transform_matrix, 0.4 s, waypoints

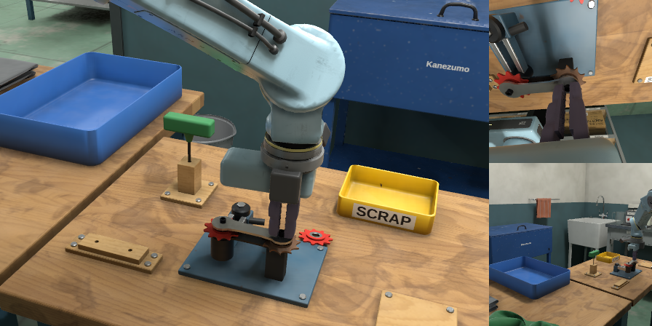R 522 -318 887, 0 0 -100, 11 -99 0, 7. Camera -14 -439 1272, 83 27 -48, 33 -94 4
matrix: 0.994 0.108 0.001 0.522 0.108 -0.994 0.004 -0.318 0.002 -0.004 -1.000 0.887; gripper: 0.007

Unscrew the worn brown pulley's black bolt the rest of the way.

matrix: 0.471 0.882 -0.003 0.526 0.882 -0.471 0.003 -0.317 0.002 -0.004 -1.000 0.887; gripper: 0.000
